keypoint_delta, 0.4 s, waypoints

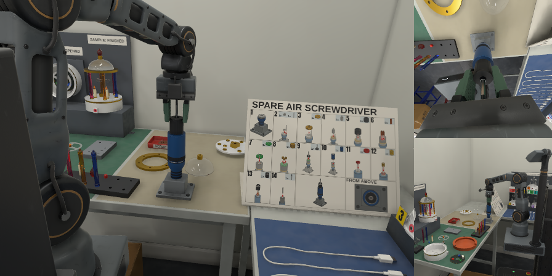R -70 216 711, 0 100 0, 100 0 -2, 36. Base. Camera 447, 2 36 93, 100 -5 0

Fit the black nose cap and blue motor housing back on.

R500502500493500519507500481 B500500500
